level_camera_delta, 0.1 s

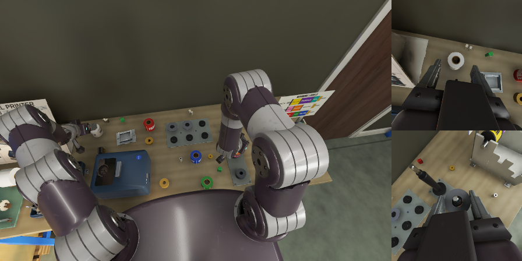R 201 745 418, 41 74 54, 81 -3 -58, 57. L -539 781 510, -11 75 65, 99 0 16, 71. Base. Camera 902, 0 85 53, 100 0 0

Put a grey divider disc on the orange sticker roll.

R499512500499500501496 L500500500 B500500500
